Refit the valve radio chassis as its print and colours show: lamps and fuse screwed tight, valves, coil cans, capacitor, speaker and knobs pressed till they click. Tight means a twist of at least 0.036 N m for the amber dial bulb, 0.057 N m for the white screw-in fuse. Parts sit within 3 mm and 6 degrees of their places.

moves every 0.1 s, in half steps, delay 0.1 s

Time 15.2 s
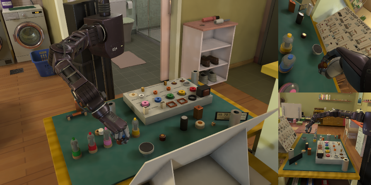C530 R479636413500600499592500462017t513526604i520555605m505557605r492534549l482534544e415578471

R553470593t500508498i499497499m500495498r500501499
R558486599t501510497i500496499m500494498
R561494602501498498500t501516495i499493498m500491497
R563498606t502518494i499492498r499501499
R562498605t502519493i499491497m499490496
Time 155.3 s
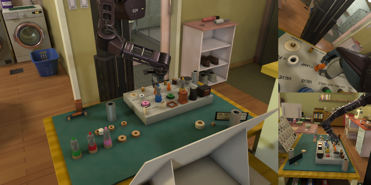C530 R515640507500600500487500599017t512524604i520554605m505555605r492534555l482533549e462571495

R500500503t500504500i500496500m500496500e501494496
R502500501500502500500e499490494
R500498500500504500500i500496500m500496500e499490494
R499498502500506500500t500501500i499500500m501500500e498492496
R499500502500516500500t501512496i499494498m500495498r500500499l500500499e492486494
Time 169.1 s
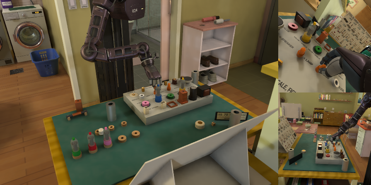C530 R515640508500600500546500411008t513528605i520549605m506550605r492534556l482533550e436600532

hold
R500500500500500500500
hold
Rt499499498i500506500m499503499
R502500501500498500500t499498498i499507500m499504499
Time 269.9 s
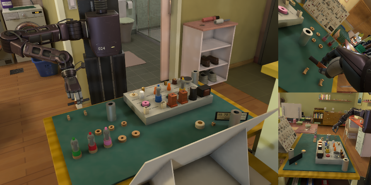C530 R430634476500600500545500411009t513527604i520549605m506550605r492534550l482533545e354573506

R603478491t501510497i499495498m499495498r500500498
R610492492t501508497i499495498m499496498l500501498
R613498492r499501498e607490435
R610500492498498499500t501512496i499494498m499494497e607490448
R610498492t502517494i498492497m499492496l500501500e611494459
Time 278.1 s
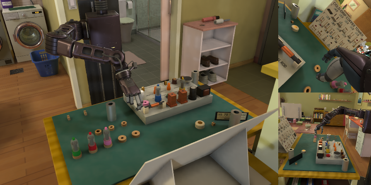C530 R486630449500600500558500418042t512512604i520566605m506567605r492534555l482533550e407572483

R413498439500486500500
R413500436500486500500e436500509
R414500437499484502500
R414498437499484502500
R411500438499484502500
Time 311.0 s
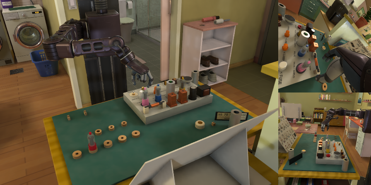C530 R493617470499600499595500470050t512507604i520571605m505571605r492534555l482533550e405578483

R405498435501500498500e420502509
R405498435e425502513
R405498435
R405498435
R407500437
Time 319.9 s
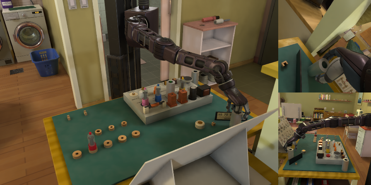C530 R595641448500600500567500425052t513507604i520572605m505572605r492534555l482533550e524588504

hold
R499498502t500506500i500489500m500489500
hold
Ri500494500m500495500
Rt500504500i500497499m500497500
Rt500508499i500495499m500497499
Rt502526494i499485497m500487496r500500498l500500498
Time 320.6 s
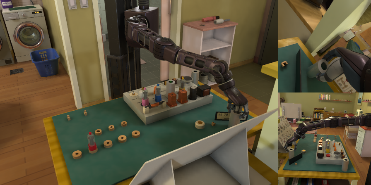C530 R595641447500600500567500425038t513512604i520563605m505563605r492534555l482533550e524588504

Rt504542483i498477493m500480492l501500498
Rt505543482i497476493m499480492r500500497
R499484504t505540484i497477493m499481493l501500498
R497460503t504534488i498480494m499483494r500500498
R497434503t503527492i499484496m501487496r500500498l500500498
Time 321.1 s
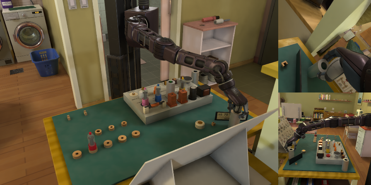C530 R595639448500600500567500425033t513515604i519562605m504560604r492534553l483533548e523586503

R499420504t502520496i499488498m501491498r500500498l500500498e492456494
R496412507500498500500t501515497i499491498m500494499r500500498
R490406512500492500500t501511498i499492499m500495499r500500498l500501498
R481410523500484500500t501508499i499494499m500496499r500500498
R471416536500474500500t501506499i499495499m500497499r500501498
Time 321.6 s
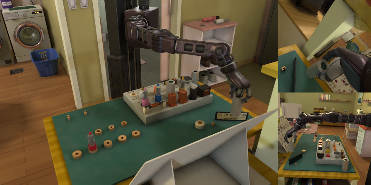C530 R593618449500600500569500428035t513513604i520562606m505561605r492534550l482534545e518575500

R458428551500462500500t501508499r500501499l500501499
R447442565500450500500t501513499i499493499m500495499
R439464574502444501500t501518497i499490498m500493498r500501499
R438480579502440501500t502522496i499489498m500491498e415502487
R434492583502436501500t501520496l500500499e413504493
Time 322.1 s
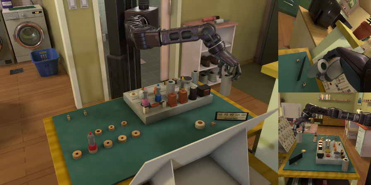C530 R581604463500600499592500460035t513513605i520562606m505561605r492535548l482535544e496573495

R432498584503436500500t501518497i499490498m500493498r500501499
R433500582503436500500t501516497i499491498
R436500582502436501500t501514497i499492498m499495498
R436500582502436501500t501512498i499493498
R434500583502438501500t501511499i499494499m500496499
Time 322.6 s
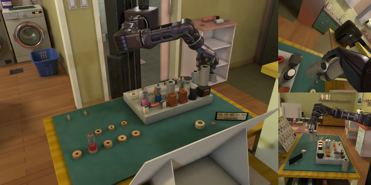C530 R564603484500600499599500515035t513513604i520561605m505561605r492536547l482535543e478575495

R434500583503438500500t501514498i499492499m500495499
R437500580503438500500t502518496i499490498m500493498
R447506568502446501500
R462514549502460501500t502517497
R479516529503478503500t501515497i498491498m500494498
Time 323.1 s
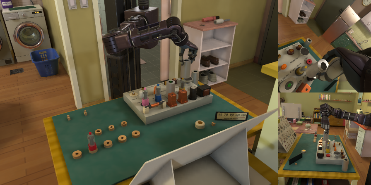C530 R549604502501600499579500561035t513513604i521561606m505561605r492536547l482535543e469577497

R491508514502490501500t501514498
Rt501513498i499492498
Rm500495499
Rt501515498
Rt501517497i499491498m500494498
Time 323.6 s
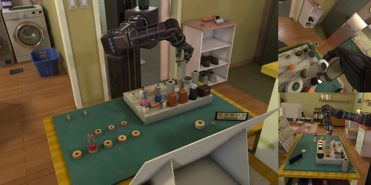C530 R547605505500600500574500567035t513513604i520561605m505561605r492536547l482535543e468577497

Rt501518497m500493498
R502502501t501517497
hold
hold
hold
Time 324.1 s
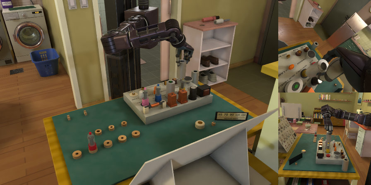C530 R547606505500600500575500567035t513513604i520561605m505560605r492536547l482535543e468577497

R511514509
R517532514498500499500
R515552513
R505564507498500499500
R500568503
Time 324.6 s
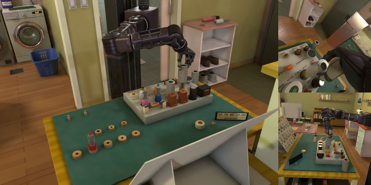C530 R549616506501600499575500567035t513513604i520561605m505560605r492536547l482535543e469579497

R499564502
R500548503
R500534503
R502524501
R502522501
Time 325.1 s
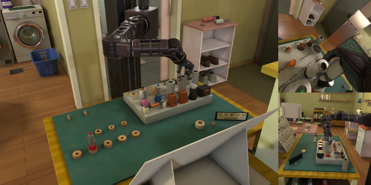C530 R549627506501600499575500567035t513513604i520561605m505560605r492536547l482535543e468581497

R500524503
R500524503
R499520502
hold
hold
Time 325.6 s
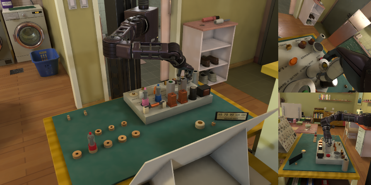C530 R549631506501600499575500567034t512513604i520561605m505560605r492536547l482535543e468582497

hold
R502504501t501509499i499495499m500497499
R502502501t501500500i500499500m500499500
R502500501t500498500i500502500m500502500
R502496501500502500500t500496500i500504500m500504500
R505474497500508500500t500494500i500509500m500510500r500500501l500500501
R510452490500516500500r500497503l501498502
R525456479500536500500t500498500r500498505l501499504e503486497
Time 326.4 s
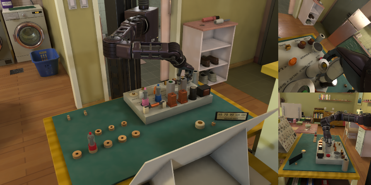C530 R550628506501600499577500564046t512508604i520567605m505567605r492536547l481535543e468581497

R538474466500556500500t500501500r500499503l500499503e505490497
R546488460500566500500r500500502e511494496
R547496458500568500500r500500502l500500503e521500494
R547498458498566499500e526498493
R547500458498566499500e531500494
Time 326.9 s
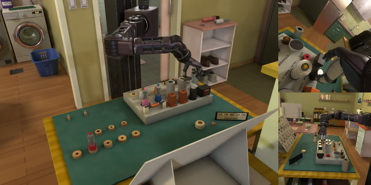C530 R560623496500600499598500518050t512508604i520571605m505571605r492534552l482533548e472580496

R547498458498566499500r500500502l500500501e535498492
R547500458500568500500l500500501e545498493
R547498458498568499500e552496493
R547500458498568499500r500500501
R547500458498568499500
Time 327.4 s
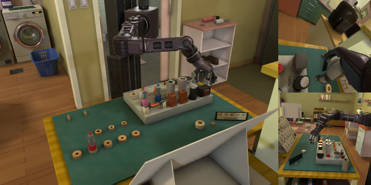C530 R572623485500600499591500460050t512508604i520571605m505571605r492534554l482533550e485579495

R546500460500566500500
R547500458500568500500
R547502458500568500500
R546506460500566500500
R545512461499566502500
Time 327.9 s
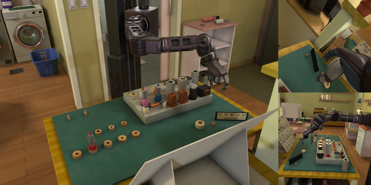C530 R584623473500600501553500415050t512508604i520571605m505571605r492534555l482533550e505580496

R546526460499568502500
R546540460499566502500
R538560466499558502500e606488548
R529572474497544500500e598478554
R515562481496528499500e567504545
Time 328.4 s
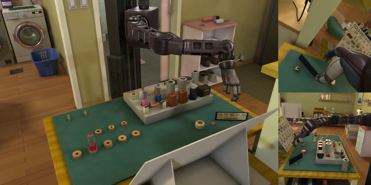C530 R595634463499600501501501400050t512508604i520571605m505571605r492534555l482533550e532579507

R507552495498514499500e540528527
R499534502
hold
hold
hold
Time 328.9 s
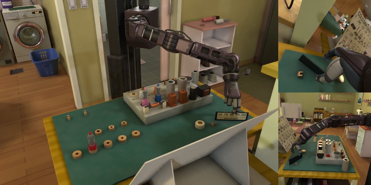C530 R596643461500600500491500400050t512508604i520571605m505571605r492534555l482533550e536583511

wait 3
R499496502
hold
hold
R499498504
R499500504t500506500i500494500m500494500
R500514503t500512500i500488500m500488500
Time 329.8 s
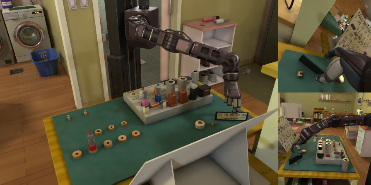C530 R596643462500600500491500400049t512508604i520570605m505570605r492534555l482533550e536583511

R502528501t500512500i500488500
R502536501t500511500i500490500m500490500
R499532502t501510498i499495499m500496499
R497518503t500502500i500497500m500497500
Rt501508498i499495499m500496499
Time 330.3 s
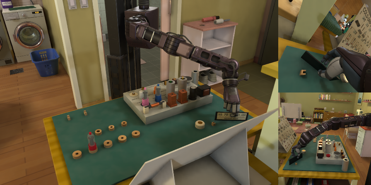C530 R596650461500600500492500400019t513524604i520556605m505557604r492534555l482533550e538588513

Rt502521492i499488497m500489496r500500498l501500498
R500498503t500505499i500498500m500498500r499500500l501500500
Rt501513496i499494498m500494498r500500498l500500499
Rt499486505i501507502m500506503r500500502l500500501
Rt499494504i501500502m500499502
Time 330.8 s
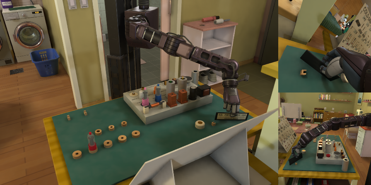C530 R597650461500600500491500400002t514535601i519550604m505551603r492534554l482533549e538588513

Rt500498501i500501501m500500501r500500501
Rt503524490i498487496m499487495r500501498l500500499
Rt500505500i500494500m500496500r499500500l500500501
Rt499497502i501497501m500500501r500500501
Rt500508497i499494498m500496498r500500501l501500500
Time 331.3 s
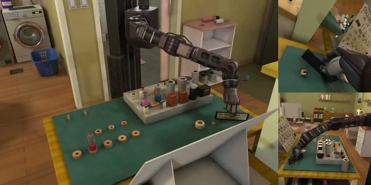C530 R597650461500600500491500400002t513534604i520548606m505548605r491534555l482533550e538588513

Rt504528483i497487492m499487492r500500498l500500498
Rt507539470i496481489m499482488
R497494503t507536472l500500498
R497470503t506535474i496478488m501481489r500500498l501500498
R499444502t505533475i496476487r500500498
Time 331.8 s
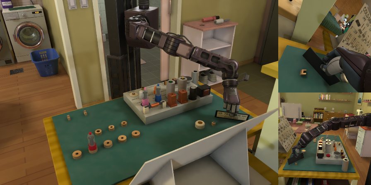C530 R596648461500600500491500400000t515539601i519549605m504547603r492534553l482533548e537586512

R500420503t504532476r500500498l501500498
R499408504500498500500r500500498l500500498
R498402506500496500500e485434490
R495404509500490500500t504533475r500500498l500500498e480430489
R489408520500474500500e456420482
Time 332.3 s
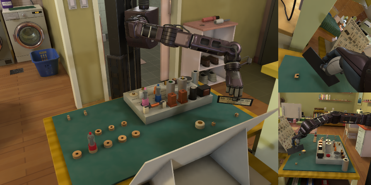C530 R596626462500600500495500400000t515538602i520549605m504546604r492533550l482533545e533572509

R481416533500456500500
R473436542500444500500r500501498l500501499
R473456545500438500500
R475472547502434501500
R475482549502432501500
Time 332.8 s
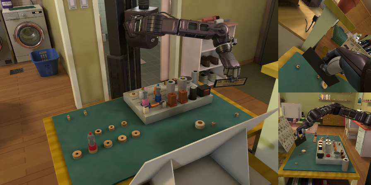C530 R590611472500600500542500409000t515538602i520549605m504546604r492534548l482534543e513560501

R474490548500432500500
R474494548500432500500
R474496548500432500500
R474498548500432500500
R474500548500432500500
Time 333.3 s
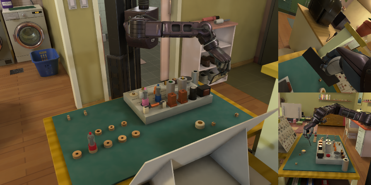C530 R584610483500600499586500449000t515538602i520549605m504546604r492534548l482534543e496563496

R474500548502434501500
R475500547502434501500e468508497
R476498545503436500500t503532476i495475486m499482489r500501499l500501499
R480498538501448498500
R486500527500462500500
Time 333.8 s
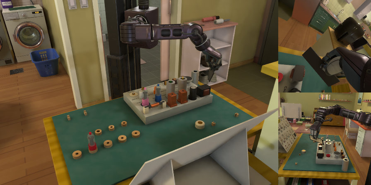C530 R577610495501600500600499503000t515538602i520549605m505546604r492535547l482535543e488567495

R493500515500480500500
hold
R499500504
hold
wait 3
B499498495
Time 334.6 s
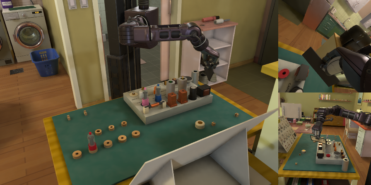C530 R576610496501600500599499511000t515538602i519549605m505546604r492535547l482535542e487567495

B496493481
R499498502 B493487462
B490483448
B489481443
B490483449
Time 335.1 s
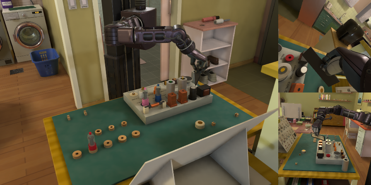C530 R553610482501600500600499498000t515538602i519549605m505546604r492535547l482535542e464567493

B493487463
B496494482
B498495486
B497491473
Rt502532477r499501500 B495484455
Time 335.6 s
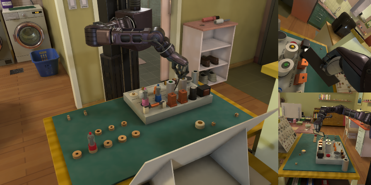C530 R536610474500600499599500488000t515538602i519549605m505546604r492535547l482535542e448567494

B493480445
B493480445
B494483455
B497490474
hold
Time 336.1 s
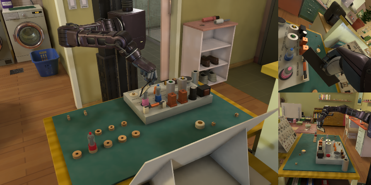C530 R503610463501600500596499472000t514538602i519549605m505547604r491536547l482535542e421567497

hold
hold
hold
hold
hold
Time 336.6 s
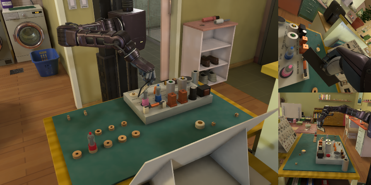C530 R504610463501600500596499472000t514538602i519549605m505547604r491536547l482535542e421567497

hold
hold
R502496501500514500500
R502494501500530500500
R503496503500546500500
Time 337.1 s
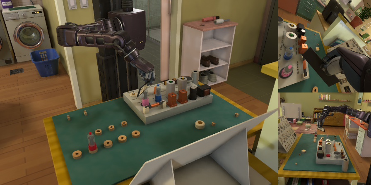C530 R504610463500600500593500462000t514538602i519549605m505547604r491536547l482535542e421567497

R503498503500554500500
R503498503500550500500t502531478i495475485m498483489
R503496503500536500500
R502498501500520500500
hold
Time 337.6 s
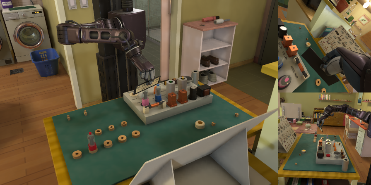C530 R504609462500600500574500432000t514538602i520548605m506547604r491536547l482535542e422565497

R500500503
hold
B500500501
B499498510
B498494526
B497490544
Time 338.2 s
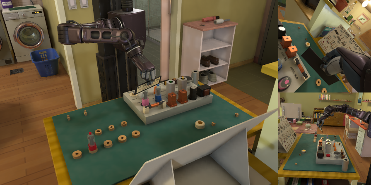C530 R507609463500600500575500434000t514538602i520548605m506547604r491536547l482535542e424565495

B496486558
B496484566
B496484569
B496485563
B496488552
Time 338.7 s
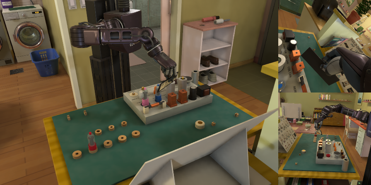C530 R531610471500600500588500453000t514538602i520548605m506547604r491536547l482535542e443565483

B497492536
B499496518
B499497512
B497496521
B494493539
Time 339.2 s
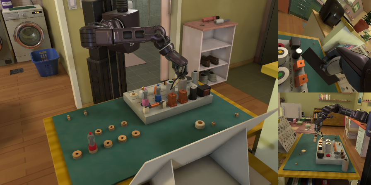C530 R540609476500600500592500461000t514538602i520548605m506547604r491536547l482535542e451565480

B492489555
B491486565
B491486569
B492487564
B493489555
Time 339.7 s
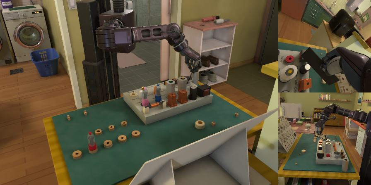C530 R559610492500600500598500482000t514538602i520548605m506547604r491536547l482535542e471565477

B495492541
B497496524
hold
hold
hold
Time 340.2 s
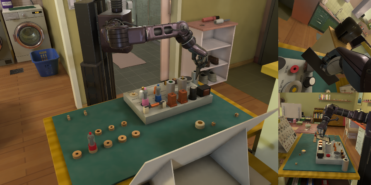C530 R565609500500600500600500490000t514538602i520548605m506547604r491536547l482535542e479565477

hold
hold
Ri494475485m498483490
hold
Re498494499
R500500503
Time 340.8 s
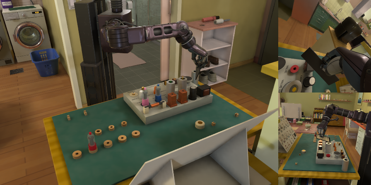C530 R565609499500600500600500490000t514538602i520548605m505547605r491536547l482535542e478565477

Rm499482488e498488499
Re498484499
Re500480497
Re500480497
Re500478497
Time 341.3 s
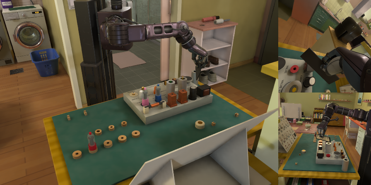C530 R565609500500600500600500490000t513538602i520548605m505547604r491536547l482535542e479560477

Re501476498
R499500502e501472498
Re503472500
Ri494475484e503474500
Re503478500
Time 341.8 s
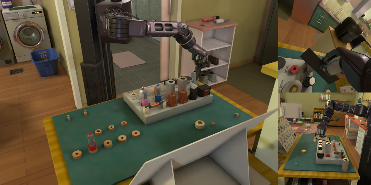C530 R565610499500600500600500490000t513538602i520548605m505547604r491536547l482535542e480554476

Re506480499
Re506476499
Re506472499
Re507470501
Re509470502
